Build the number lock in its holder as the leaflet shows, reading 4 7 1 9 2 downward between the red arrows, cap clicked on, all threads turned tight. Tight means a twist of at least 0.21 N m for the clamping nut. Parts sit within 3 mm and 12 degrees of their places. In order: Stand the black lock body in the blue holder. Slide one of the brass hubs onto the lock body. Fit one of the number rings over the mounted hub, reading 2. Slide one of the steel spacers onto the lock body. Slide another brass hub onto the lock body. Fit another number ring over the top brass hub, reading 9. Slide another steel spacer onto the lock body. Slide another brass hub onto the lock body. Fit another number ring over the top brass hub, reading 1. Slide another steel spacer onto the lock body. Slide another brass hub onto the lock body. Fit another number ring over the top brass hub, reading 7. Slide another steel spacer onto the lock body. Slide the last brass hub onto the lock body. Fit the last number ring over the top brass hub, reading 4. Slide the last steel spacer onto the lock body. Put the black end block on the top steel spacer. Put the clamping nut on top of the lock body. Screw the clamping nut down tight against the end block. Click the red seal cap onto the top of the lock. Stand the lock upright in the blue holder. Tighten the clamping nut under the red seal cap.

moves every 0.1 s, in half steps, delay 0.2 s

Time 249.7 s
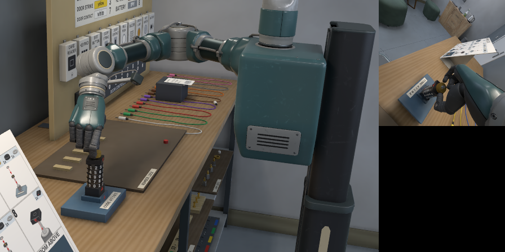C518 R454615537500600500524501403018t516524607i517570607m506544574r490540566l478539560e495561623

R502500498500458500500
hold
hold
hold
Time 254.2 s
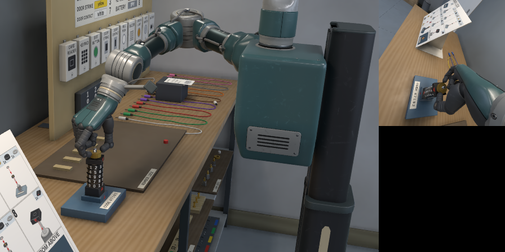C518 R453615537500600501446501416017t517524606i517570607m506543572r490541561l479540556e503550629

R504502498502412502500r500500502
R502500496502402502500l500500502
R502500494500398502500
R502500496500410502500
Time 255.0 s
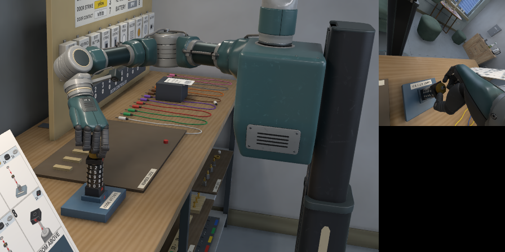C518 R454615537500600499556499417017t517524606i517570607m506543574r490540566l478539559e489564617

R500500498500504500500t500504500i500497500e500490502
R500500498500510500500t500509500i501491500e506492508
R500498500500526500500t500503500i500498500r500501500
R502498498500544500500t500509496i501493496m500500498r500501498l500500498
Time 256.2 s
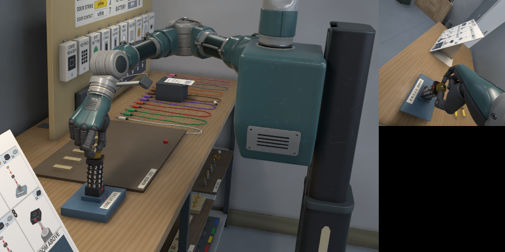C518 R453615537500600501465501406011t517529607i518566608m506544568r490540560l479540555e502555629

R502504498500588498500
R502504498502592498500m500501498l500501498
R502506498504598498500m500501498r499501499
R502506498504602498500
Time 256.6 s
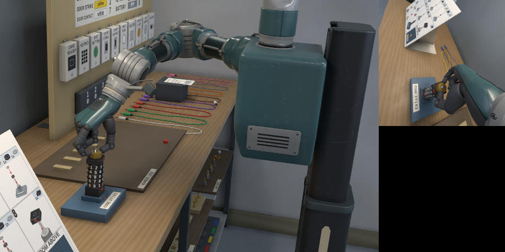C518 R453615537501600500419501442011t517529607i517566608m506544565r491541557l479540552e502558629

R502506500502604498500
R502506500502604498500r500502499e432518422
R502508500504600498500e435486416
R502506500504570498500e454470436
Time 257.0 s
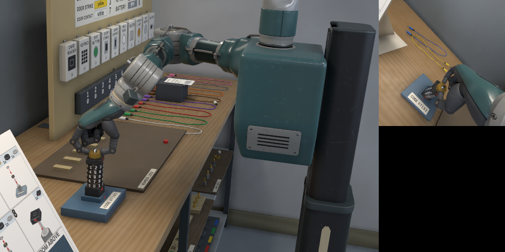C518 R453614537501600499400501509012t517529607i517566607m506545563r490542556l478541551e490562618

R502506500504532498500
hold
hold
R502506500502496498500t502521489i504481490e500494502
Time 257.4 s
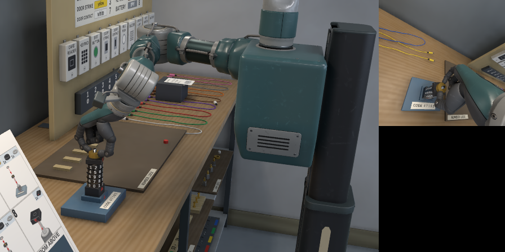C518 R453614537500600499417500555012t518529607i517566607m506545563r490543556l478541551e481558606

R500508500502490498500t501509496i502491496
R500508500502476500500t500499500i500500501e511484516
R502506500502458500500t499499500i499501500e523484535
R502502500500430500500t499498500i499503500
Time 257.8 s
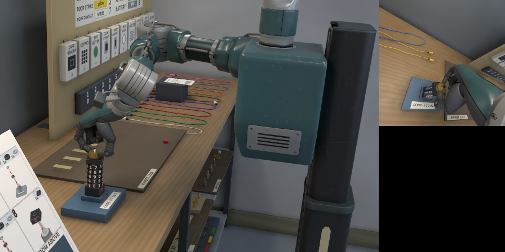C518 R453614537501600500414501551012t518528607i518566607m506545563r490543556l478541551e482556607

R502500498500410502500t499498501i500503500e560492576
R502498498500398502500t499497500
R502496496500396502500i500501500m500500501e570490570
R500496496500400504500m500499504r500499502l500498502
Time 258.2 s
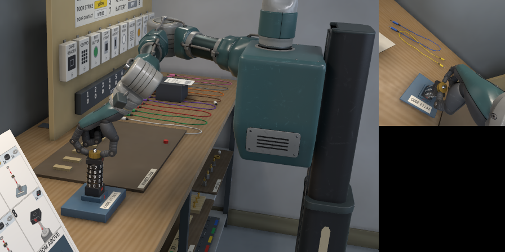C518 R453615538501600500401501512016t518526607i517569607m506545563r490543556l478541551e489554617

R500494496498406504500e549484540
R498496498498412504500m500499505r500497503l501498503
R496496498498420504500m500500504r500497503l500501503
R498498498498424504500m500500505r500499506l500500503
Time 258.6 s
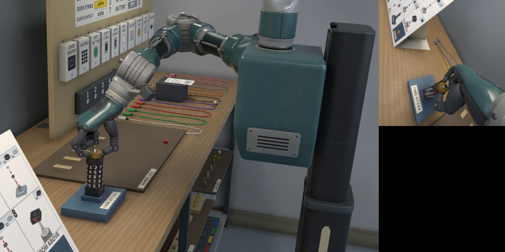C518 R454615537501600501417502444018t517524607i517570608m506544566r490542557l478540552e501552628

R498496498500426504500m500500504l501499503
R498498498500426502500m500500503l501499503e488554496
R500500496500420502500m500500502r500500502
R502502498500408502500r500500502l500500502
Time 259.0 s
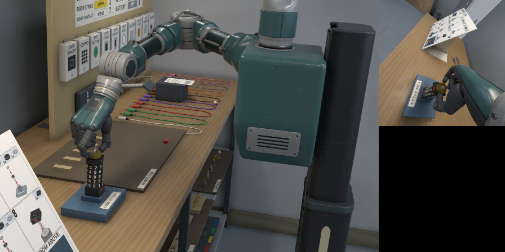C518 R453615537500600501460501408018t517524607i517570607m506543572r490540563l478539556e502551629

R502500496502400502500
R502500496502398502500
R502500496502416502500e452510448
R504498498500454502500
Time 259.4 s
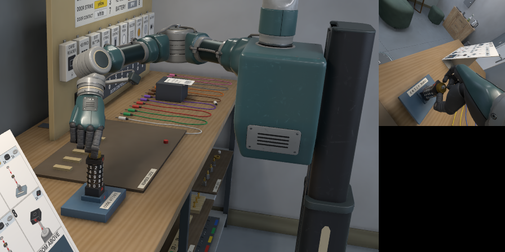C518 R454615537500600500522500402018t517524607i517570607m506543574r490540565l479539559e495562623

hold
R502500500
hold
R500500496502502500500t500506499i500495500
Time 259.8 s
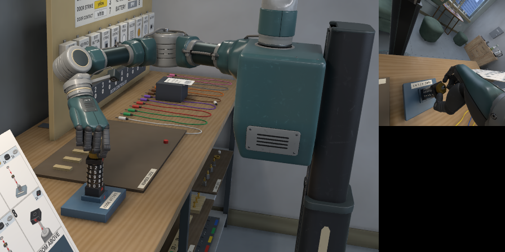C518 R454615537499600499557499418018t517524607i517570607m506543574r490540566l479539559e489563617

R502500496502506500500t500511499i501490500
R502498498500516500500t500505498i501496498m500500499
R502500498500530498500t501512495i502490494m500500497r500500498l500501498
R500500498500552498500t503520490i504483489r500500497l501500497
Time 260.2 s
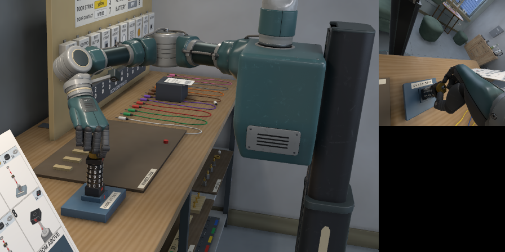C518 R454615537499600500556500417012t517527607i517566608m506543574r490540566l479539559e489563617

R500500498500578498500t503523488i504480488m500500497l501501497e545486545
R502500500500592500500t504524487i503478487m500500497r500500497l501501498
R504500498498592500500m500500497r500500497l501501498
R502500498498588500500m500500497l500500498e539466533
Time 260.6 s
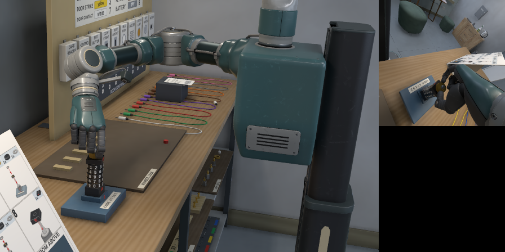C518 R453615537500600501523501403011t517529606i521566607m506543571r490540563l479539556e495562623

R502500496498584498500m500500497r500500497l500500498
R504502496498580498500e516488511
R504502496498580498500m500500497r500501497l500501498e506528506
R504504496500582498500
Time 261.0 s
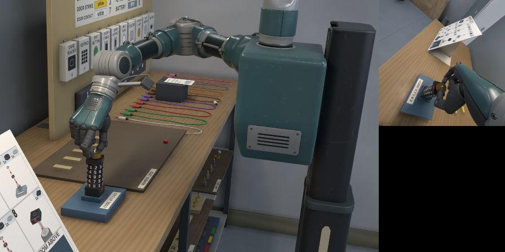C518 R453615537500600501453501412011t518529607i517566608m506543566r490540559l479540554e503555630

R502504496502588498500
R502506496502594498500m500501499r499501499l500501499
R502506498502600498500
R502508500502602498500
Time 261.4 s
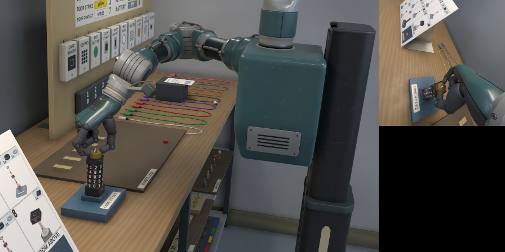C518 R453615538500600501415501447011t518529607i517566608m506543564r491541557l479541552e501559628

R500508500502604498500m500501499r500501499
R500508500502604496500e433506418
R502508500502592496500e442476422
R502508500504556498500e465470453
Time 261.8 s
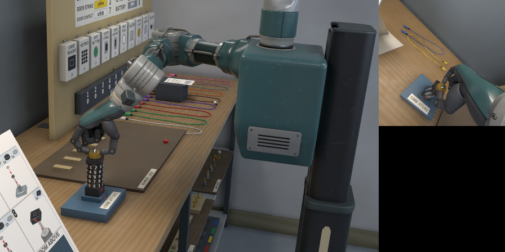C518 R453614537500600499401500516012t518529607i517566608m506545563r490542556l478542551e489563616

Re487488480
hold
hold
R500508500502496498500t501517493i503485493
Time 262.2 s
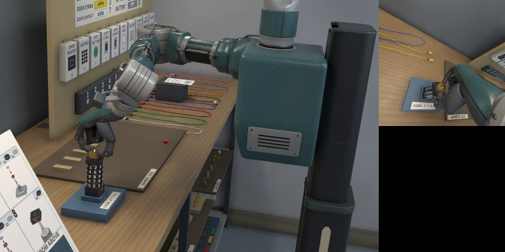C518 R453614537500600499417500555012t518528607i517566607m506545562r490542556l478542551e481558606

R500508500502490498500t500504499i501496499e504486504
R502508500502476498500t500499500i500501500e511482518
R502508500502458500500t500498500e523488535
R502506498500430500500t499498500i499503500e542494557
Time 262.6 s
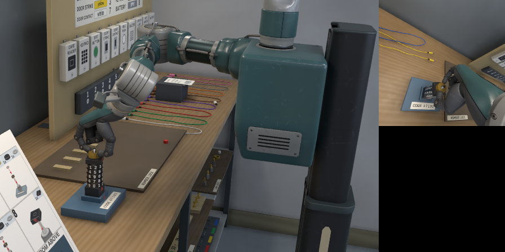C518 R453614537500600499415500553012t519528607i518566607m506545562r490542556l478542551e481557606

R502500498500410500500t499497500i499503500
R504496498500398502500e570490576
R502496498500396504500i500501500m500500501r500500501
R502496496500400504500t499499500m500499505r500498503l500500503
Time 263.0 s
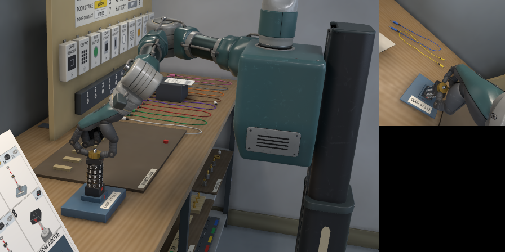C518 R453616537501600500401501512017t518525607i517569607m506545562r490542556l478542551e489555616

R500496496498406502500m500499506r500498506l500499504e549486542
R498496498498412502500t499500500m500500506r500499504l501498506
R496496498498420504500m500500506
R498496498498424504500m500499505r500500502l500500502
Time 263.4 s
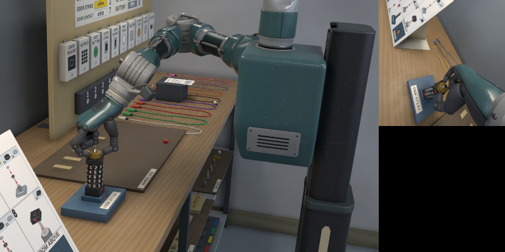C518 R454616537501600501417501444018t517524607i517570607m506544567r490541559l478541554e501552628

R498496498500426504500l500500502
R498498498500426502500m500500502r500500502e486552492
R500500496500420502500r500500502
R502502498500410502500r500500502l500499501
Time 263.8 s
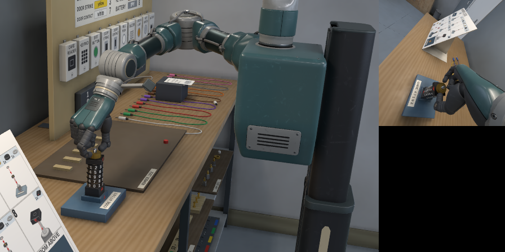C518 R453615537499600501460501408018t517524607i517570607m506543573r490540563l478540558e502551629

R502500496502402502500r500500502
R504500496502398502500
R504500496500414502500e452512448
R504500498500454500500
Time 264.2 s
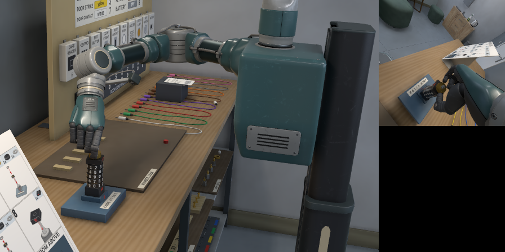C518 R453615537499600500521500402018t517524607i517570607m506544574r490540565l478539560e495562623

R502500498502486500500
hold
hold
R500500498502504500500t500505500i500495501
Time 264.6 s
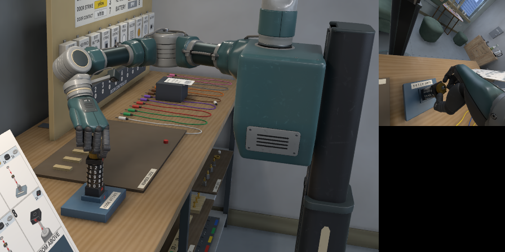C518 R454615537500600499557499418018t517524607i517570607m506544574r490540566l478539560e489563617

R500500498500510500500t500511500i501490501
R502498498500526500500t501506498i501495498m500500499r500500499l501500499
R502498498500544500500t501513494i502489493m500500497r500500497l501500497
R500500498500568500500t503521488i504482487
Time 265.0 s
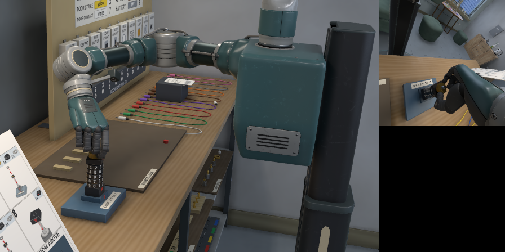C518 R454615537500600500555500416012t517527607i517566609m506544574r490540566l478539560e489563617

R500498498500588498500t503523488i504480488m500500497r500500497l501500497e547480546
R502498498498594498500t504525487i505478487m500500497r500500497l501501497
R502498498498590498500m500500497
R502500498498584500500m500500497r500500497l500500498
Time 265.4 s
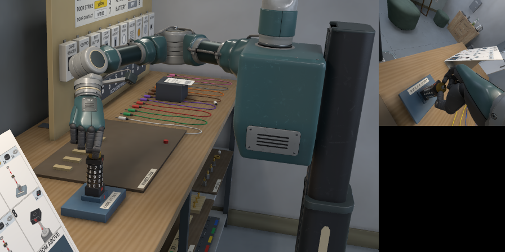C518 R453615537500600501512501401011t517528607i518566607m506544571r490540563l479539557e497561624

R502500496498580498500m500500497l500500498
R504500496498578498500m500500497r500501497l500500498
R504502496500580498500
R504504496500584498500m500500497l500501499
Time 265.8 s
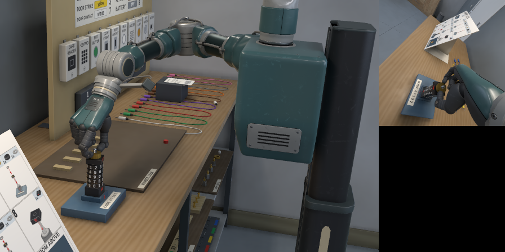C518 R453615537500600501452501412011t517529607i517566608m506544567r490540559l479540554e503556630

R502504496500590498500m500501498r499501499l500501499
R502506498502596496500
R502506498502602496500
R502506498502604498500m500500499r500501499l500501499e430516428
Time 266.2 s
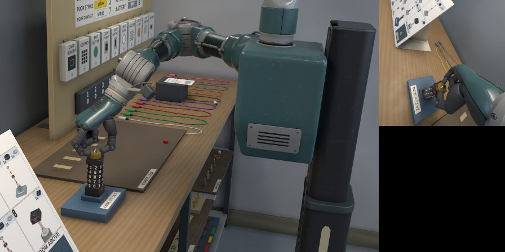C518 R453615537500600500411500455011t517529607i517566608m507544564r490541557l479541552e500557627

R502508500502604498500
R502508500504602496500e435500416
R500508500504574496500e454484437
R500506500504536498500e477486467
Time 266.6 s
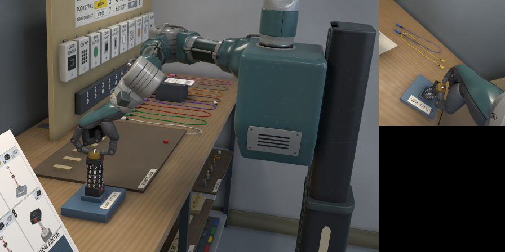C518 R453614537500600499403500525012t517529607i517566608m507545563r490542556l478542551e487560614

hold
hold
R502508500502496498500t502522488i504480489e502492504
R502508500502490498500t501511496i502490496e504482504
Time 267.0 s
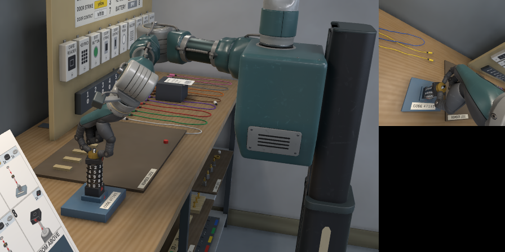C518 R453614537500600499417500556012t517529607i517566608m507545562r490542556l478542551e481558606

R502508500502476498500t500499500i500499500
R502508498502458498500i499501500
R502506498502430498500t500498500i499502500
R502502498502410500500t499498500i499503500e558488576
